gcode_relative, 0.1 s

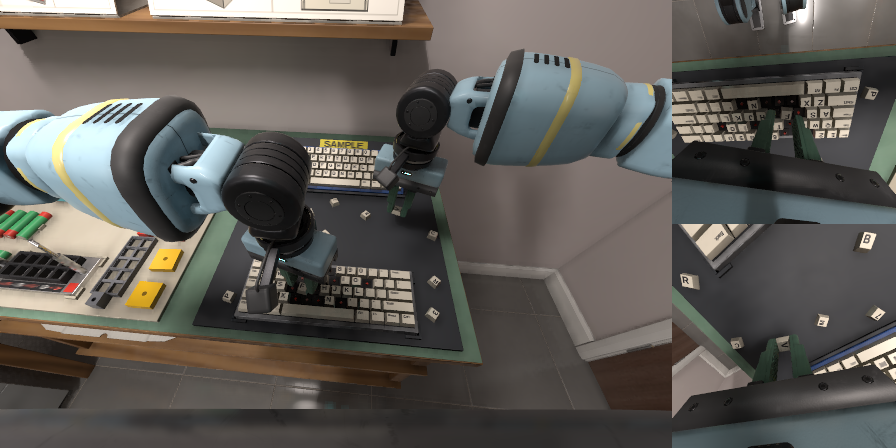R 550 -125 60, -1 0 -100, 42 91 0, 17. L 387 55 64, -1 -3 -100, 38 93 -3, 25. Base. Head 0 51. Camera 213 0 430, 62 0 -78, 0 -100 0

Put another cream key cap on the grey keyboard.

T1 G91 G1 X-15.2 Y15.1 Z1.0 A-0.4 B-0.1 C-6.1 S13.4
T2 G91 G1 X0.5 Y11.2 Z0.3 A0.4 B-0.2 C-7.2 S25.3
